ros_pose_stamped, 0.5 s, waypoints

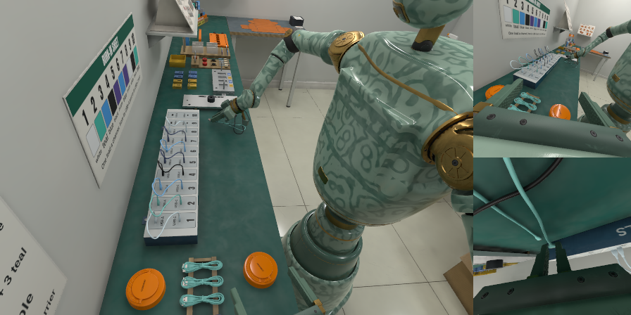R 428 -530 40, 70 -29 -66, 38 92 0, 14. L 408 312 227, 22 -95 -21, -97 -23 -1, 110. Base. Camera 532 495 717, -17 -73 -66, -99 15 9
right_pose: {position: {x: 0.4281, y: -0.5301, z: 0.0397}, orientation: {x: 0.177, y: 0.893, z: -0.081, w: 0.406}}
right_gripper: {position: 0.0142}
left_pose: {position: {x: 0.4083, y: 0.3119, z: 0.2274}, orientation: {x: 0.606, y: -0.485, z: 0.496, w: 0.389}}
left_gripper: {position: 0.1100}
base: {forward: 0.0000, left: 0.0000, turn_left: 0.000}

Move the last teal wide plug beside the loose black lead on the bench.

right_pose: {position: {x: 0.3916, y: -0.5873, z: 0.0670}, orientation: {x: 0.423, y: 0.816, z: -0.184, w: 0.349}}
right_gripper: {position: 0.0000}
left_pose: {position: {x: 0.4081, y: 0.3115, z: 0.2271}, orientation: {x: 0.604, y: -0.486, z: 0.496, w: 0.390}}
base: {forward: 0.0001, left: -0.0001, turn_left: -0.001}
